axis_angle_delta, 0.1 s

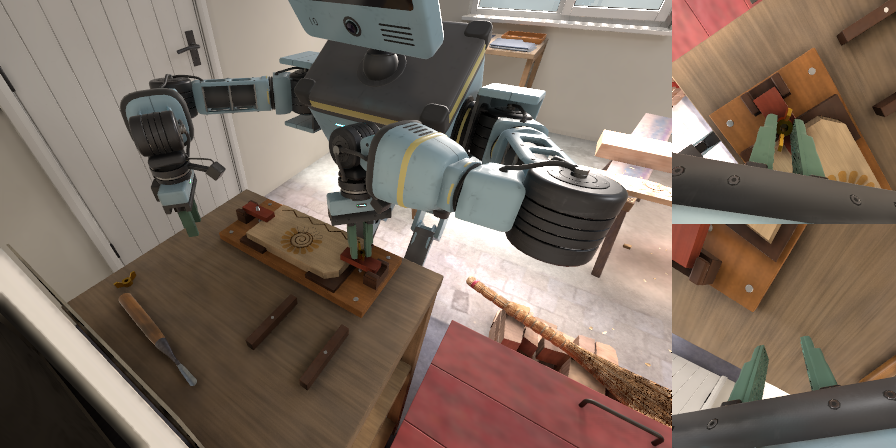R 510 -233 84, -1 -1 -100, 68 73 -1, 37. L 375 107 78, 16 18 -97, 71 -71 -1, 17. Base. Camera 776 333 532, -62 -44 -64, -57 82 -2

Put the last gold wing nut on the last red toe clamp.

right position: 5.4 -2.0 -1.2; rotation: 0.00 0.00 1.00 16.5
left rotation: 0.53 0.83 0.16 0.1; gripper: 0.0
